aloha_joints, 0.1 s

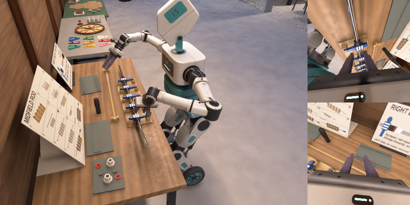R joints 90 78 -72 122 -104 66 33, 526 -301 182, 68 18 -71, 25 -97 0, 40. L joints 95 80 -85 117 -61 70 118, 405 226 126, 14 -58 -80, 98 -6 21, 40. Torso joints 294. Base. Camera 663 1317 994, -24 -77 -59, -95 31 -2
[1.665, 1.395, -1.488, 2.049, -1.064, 1.218, 2.062, 0.31, 1.567, 1.361, -1.257, 2.134, -1.808, 1.155, 0.571, 0.31, 0.294, 0.000, 0.000, 0.000]

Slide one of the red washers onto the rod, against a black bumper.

[1.664, 1.395, -1.488, 2.049, -1.063, 1.218, 2.060, 0.31, 1.567, 1.362, -1.256, 2.135, -1.808, 1.156, 0.572, 0.31, 0.294, -0.001, 0.000, 0.002]
